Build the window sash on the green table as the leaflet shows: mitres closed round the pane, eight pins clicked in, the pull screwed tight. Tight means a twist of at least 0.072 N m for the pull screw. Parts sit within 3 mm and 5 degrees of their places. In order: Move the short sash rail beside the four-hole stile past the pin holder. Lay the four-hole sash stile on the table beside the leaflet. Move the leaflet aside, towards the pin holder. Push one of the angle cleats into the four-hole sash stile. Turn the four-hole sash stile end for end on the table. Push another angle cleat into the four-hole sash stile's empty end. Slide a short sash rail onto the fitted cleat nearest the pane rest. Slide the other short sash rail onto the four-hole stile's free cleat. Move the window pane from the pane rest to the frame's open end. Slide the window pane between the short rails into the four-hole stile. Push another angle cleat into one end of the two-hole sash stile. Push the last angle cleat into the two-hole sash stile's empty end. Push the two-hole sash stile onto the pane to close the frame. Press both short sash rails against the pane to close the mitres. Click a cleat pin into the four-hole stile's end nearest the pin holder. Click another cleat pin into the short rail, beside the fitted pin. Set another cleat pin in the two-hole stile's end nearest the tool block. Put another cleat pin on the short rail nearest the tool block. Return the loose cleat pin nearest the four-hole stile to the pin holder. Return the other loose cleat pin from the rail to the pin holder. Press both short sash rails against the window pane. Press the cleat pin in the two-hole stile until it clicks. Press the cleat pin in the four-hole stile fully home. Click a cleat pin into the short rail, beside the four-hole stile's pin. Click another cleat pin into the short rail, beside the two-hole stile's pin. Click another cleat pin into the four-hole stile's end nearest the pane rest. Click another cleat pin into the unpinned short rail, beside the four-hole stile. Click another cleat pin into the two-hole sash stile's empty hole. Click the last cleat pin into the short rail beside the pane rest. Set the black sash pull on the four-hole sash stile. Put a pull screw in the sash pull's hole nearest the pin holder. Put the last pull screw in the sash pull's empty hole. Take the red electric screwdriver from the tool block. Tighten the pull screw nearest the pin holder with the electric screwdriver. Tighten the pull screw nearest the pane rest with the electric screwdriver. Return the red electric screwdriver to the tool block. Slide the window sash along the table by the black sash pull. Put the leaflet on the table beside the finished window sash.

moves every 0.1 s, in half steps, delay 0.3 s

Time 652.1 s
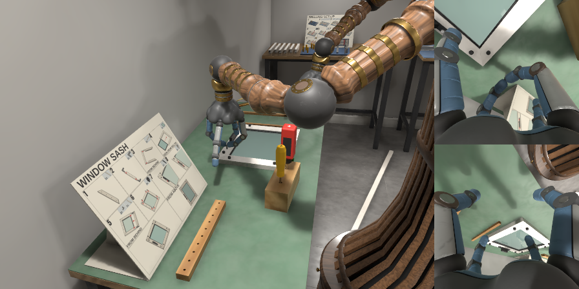C527 R596642605473595486472478407149t500416679i585500679m500584679r416500679e688535677 L504636514501600500595499468002t500511662i621500675m500489662r379500674e550563417

L518508601502482502500e490504593
L518510601502482502500e494504595
L518514599502480502500e498504596
L518518599502480502500e504502598
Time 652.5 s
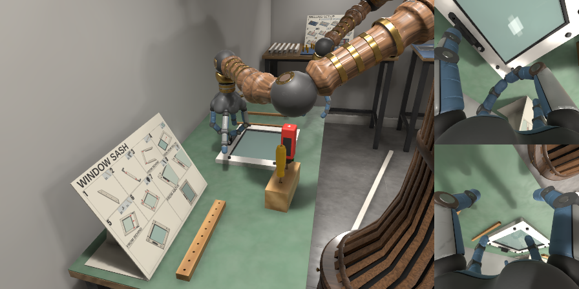C527 R596642605473595486472478407149t500416679i585500679m500584679r416500679e688535677 L507636537501600499599499483002t500510662i621500675m500489662r379500674e546564437

L518522599502482502500e508500600
L516524595502482502500e512498599
L513526581502484502500e516498587
L509532552502492504500
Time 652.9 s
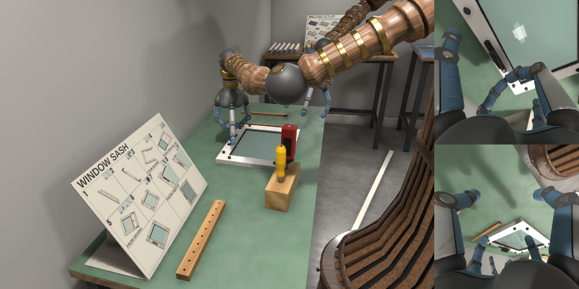C527 R596642605473595486472478407149t500416679i585500679m500584679r416500679e688535677 L511640560501600499600499498002t500510662i621500675m500489662r379500674e545565459

L503532522502496504500
L500516502
L500502496
hold
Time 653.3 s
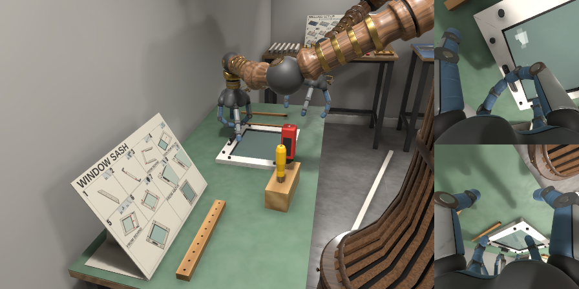C527 R596642605473595486472478407149t500416679i585500679m500584679r416500679e688535677 L514648576501600499600500508002t500510662i621500675m500489662r379500674e548565477

hold
hold
hold
hold
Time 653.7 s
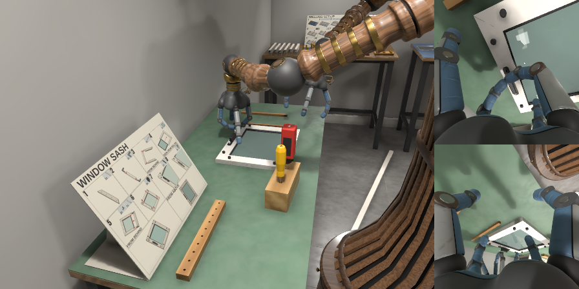C527 R596642605473595486472478407149t500416679i585500679m500584679r416500679e688535677 L514649576500600500600500509002t500510662i621500675m500489662r379500674e549566478

hold
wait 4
L502508494
L504518494
L504518496
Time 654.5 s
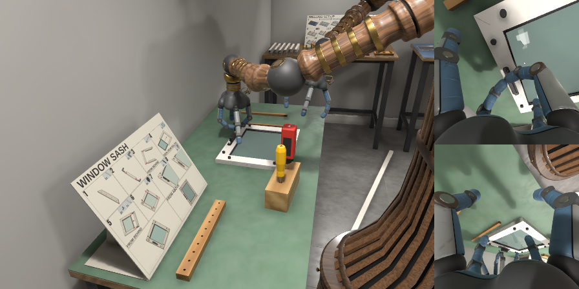C527 R596642605473595486472478407149t500416679i585500679m500584679r416500679e688535677 L514649576500600500600500508002t500510662i621500675m500489662r379500674e549566478

L502512496
hold
hold
hold
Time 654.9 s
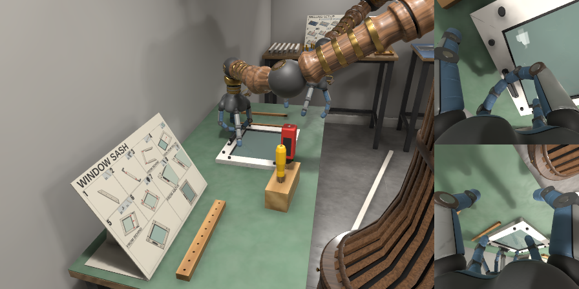C527 R596642605473595486472478407149t500416679i585500679m500584679r416500679e688535677 L514652575500600500600500508002t500510662i621500675m500489662r379500674e550567478

L502498498
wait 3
L502498500
hold
hold
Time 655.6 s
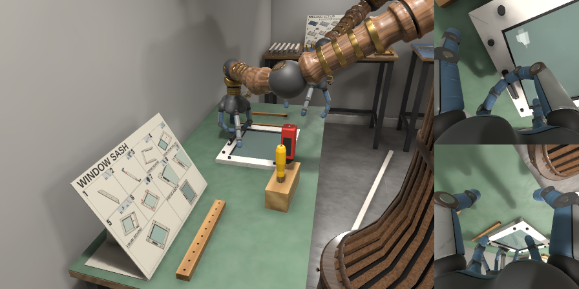C527 R596642605473595486472478407149t500416679i585500679m500584679r416500679e688535677 L514653575500600500600500508002t500510662i621500675m500489662r379500674e550568478

L500500498
L502502496
L502502496
L502502498
hold
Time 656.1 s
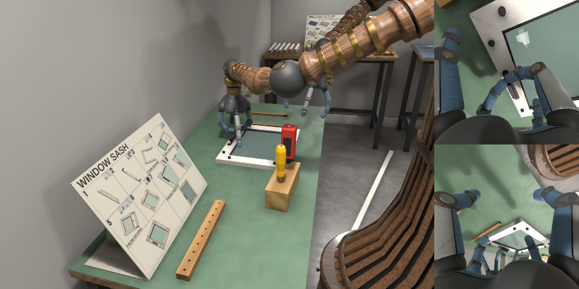C527 R596642605473595486472478407149t500416679i585500679m500584679r416500679e688535677 L514653576500600500600500508002t500510662i621500675m500489662r379500674e550568478

hold
hold
L502500498
hold
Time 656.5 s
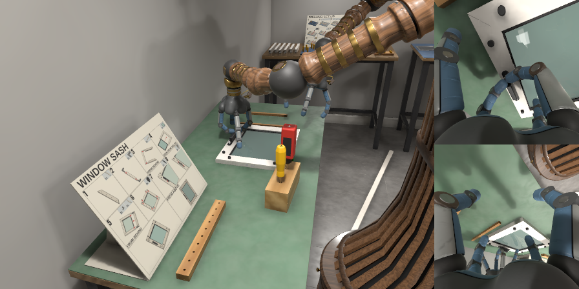C527 R596642605473595486472478407149t500416679i585500679m500584679r416500679e688535677 L514654576500600500600500508002t500510662i621500675m500489662r379500674e551568478

L502500498
L502500496
L502502496
hold
hold
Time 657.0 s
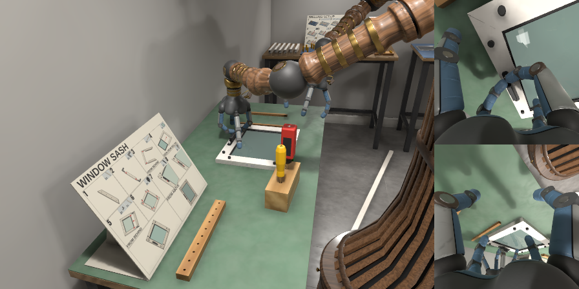C527 R596642605473595486472478407149t500416679i585500679m500584679r416500679e688535677 L514654576500600500600500508002t500510662i621500675m500489662r379500674e551568479

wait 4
L502500498
hold
L502500498
hold
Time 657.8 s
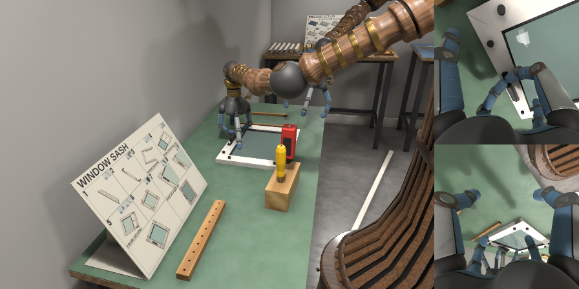C527 R596642605473595486472478407149t500416679i585500679m500584679r416500679e688535677 L514655575500600500600500508002t500510662i621500675m500489662r379500674e551568478

hold
Lt500499499m500502498
Lt500501500m500501500
Lm500499500
Lt500502500m500498500
Lt500503500m500497500
Lt500505500i505500498m500495500r496500498
Lt500506501i514500491m500494501r486500491
Lt500505501i516500490r484500490
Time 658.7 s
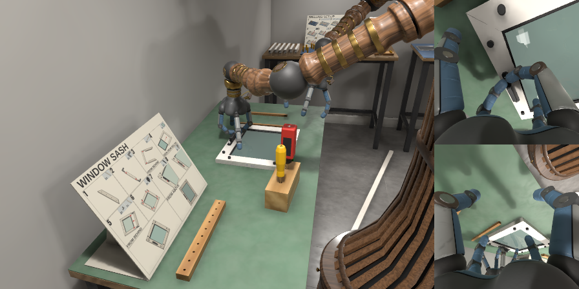C527 R596642605473595486472478407149t500416679i585500679m500584679r416500679e688535677 L514655575500600500600500508004t500511662i621500675m500488662r379500674e551569479

Li514500490r484500489
Li512500491r488500491
Li508500493r492500493
hold
